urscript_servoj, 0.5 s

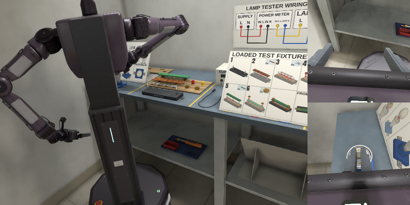R joints 83 58 -123 127 4 -28 -103, 455 -48 900, 59 58 -56, 70 -71 0, 8. L joints -48 50 -44 89 33 33 -155, 130 222 652, 71 -52 -47, -59 -81 0, 110. Torso joints 722. Base. Camera -1101 -133 1347, 90 -9 -42, -15 -98 -12
servoj([1.4450, 1.0203, -2.1423, 2.2100, 0.0647, -0.4843, -1.8001]) # right
rq_move(237) # right
servoj([-0.8419, 0.8767, -0.7712, 1.5602, 0.5819, 0.5767, -2.7132]) # left
rq_move(0) # left
set_torso([0.722])
set_base([0.000, 0.000, 0.0000])

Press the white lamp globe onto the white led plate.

servoj([1.4846, 1.0544, -2.1213, 2.2511, 0.0034, -0.4869, -1.7632]) # right
rq_move(205) # right
set_base([0.000, 0.000, 0.0001])
